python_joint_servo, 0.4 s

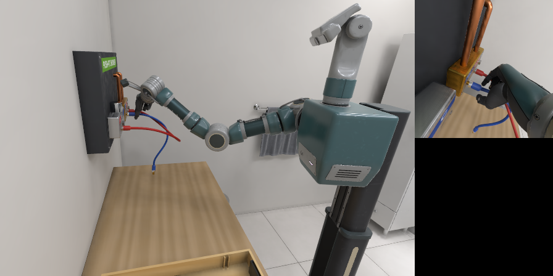R joints 66 5 0 63 141 88 -119, 756 -338 369, 37 -16 -92, 26 -93 27, 14, tips 15 27 124, 15 67 125, 6 44 74, -10 40 66, -21 39 60. Torso joints 756. Base. Camera 418 647 635, 1 -94 -34, -100 -3 6
arm.servo_j([1.144, 0.092, 0.001, 1.093, 2.462, 1.538, -2.080])
arm.gripper.move(0.014)
arm.move_thumb(0.015, 0.027, 0.124)
arm.move_index(0.015, 0.067, 0.125)
arm.move_middle(0.006, 0.044, 0.074)
arm.move_ring(-0.010, 0.040, 0.066)
arm.move_little(-0.021, 0.039, 0.060)
torso.move(0.756)
base.move(0.000, 0.000, 0.000)

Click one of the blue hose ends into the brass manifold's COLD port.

arm.gripper.move(0.005)
arm.move_thumb(0.015, 0.034, 0.124)
arm.move_index(0.016, 0.063, 0.125)
base.move(0.000, 0.000, 0.001)
